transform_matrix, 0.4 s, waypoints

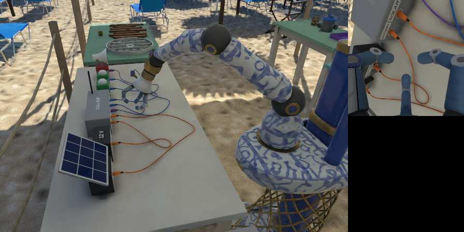R 584 -360 129, 48 -1 -87, -87 0 -48, 45, tips 0 -31 133, 26 15 132, -26 15 132. Base. Camera 638 680 735, -20 -82 -54, -97 23 1
matrix: -0.004 -0.875 0.484 0.584 -1.000 -0.001 -0.010 -0.360 0.009 -0.484 -0.875 0.129; gripper: 0.045; thumb: 0.000 -0.031 0.133; index: 0.026 0.015 0.132; middle: -0.026 0.015 0.132
base: 0.000 0.000 0.000

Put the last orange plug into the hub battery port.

matrix: -0.004 -0.910 0.415 0.537 -1.000 0.002 -0.004 -0.359 0.003 -0.415 -0.910 0.180; index: 0.027 0.015 0.133
